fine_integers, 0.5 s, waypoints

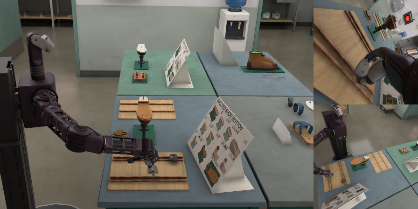R 502 -385 50, 29 -4 -96, 17 99 1, 53, tips 13 7 104, 20 72 105, 5 72 105, -8 34 48, -18 34 43. Base. Camera 137 -1671 970, 26 87 -41, 96 -27 2
50224,-38512,5042,2413,28310,-277,5273,1259,708,10427,1971,7232,10542,545,7250,10531,-782,3446,4774,-1767,3367,4327,0,0,0

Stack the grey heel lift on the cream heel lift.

51869,-28593,12085,2595,28304,-306,3760,1345,1640,10445,1982,6849,10545,544,6805,10498,-835,3501,4711,-1766,3465,4329,2,-9,1
